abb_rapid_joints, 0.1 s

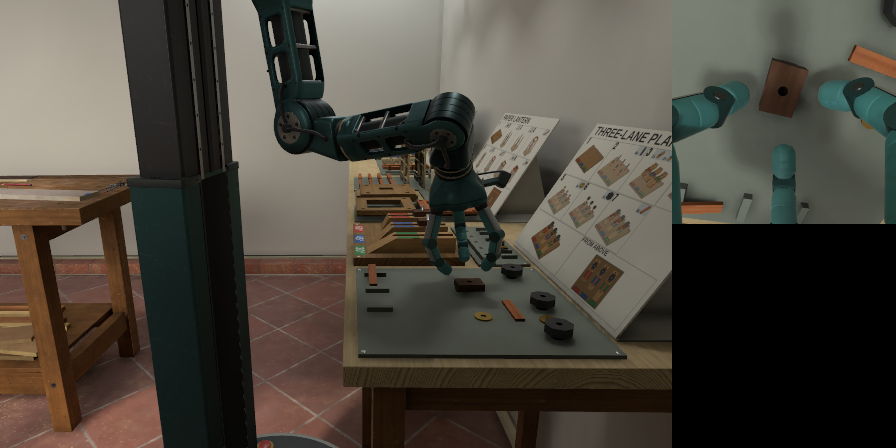R joints 24 3 98 40 -106 72, 407 -62 54, 17 -3 -98, 0 -100 3, 54, tips 0 -35 153, 31 18 153, -31 18 153. Torso joints 841. Base. Camera 356 -823 321, -21 94 -26, 98 21 -1
MoveAbsJ [23.7,2.6,97.8,40.1,-105.7,71.8], vmax, fine, tool0;
g_MoveTo 54.0;
Set_thumb [0.0,-35.3,152.6];
Set_index [30.6,17.7,152.8];
Set_middle [-30.6,17.7,152.7];
Set_torso [841.2];
Set_base [0.0,0.0,0.0];

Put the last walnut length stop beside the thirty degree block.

MoveAbsJ [23.1,4.1,96.6,40.5,-103.6,81.9], vmax, fine, tool0;
g_MoveTo 54.4;
Set_thumb [0.0,-35.8,152.3];
Set_index [30.6,17.1,152.9];
Set_middle [-30.7,17.3,152.7];
